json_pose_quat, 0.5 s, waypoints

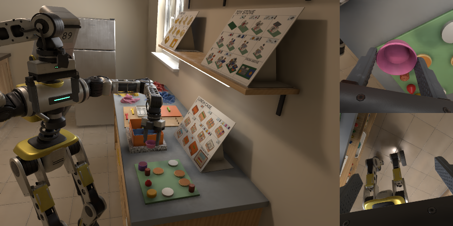R 422 -198 453, 0 0 -100, 0 -100 0, 110. L 404 276 120, 3 -14 -99, 98 18 1, 57. Base. Camera 1041 -544 697, -51 78 -37, 82 57 7
{"right": {"position": [0.422, -0.198, 0.453], "rotation": [0.001, -1.000, 0.000, 0.000], "gripper": 0.110}, "left": {"position": [0.404, 0.276, 0.120], "rotation": [0.057, 0.641, 0.765, -0.042], "gripper": 0.057}, "base": [0.000, 0.000, 0.000]}

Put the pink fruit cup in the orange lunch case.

{"left": {"position": [0.266, 0.354, 0.143], "rotation": [0.054, 0.641, 0.765, -0.044]}}
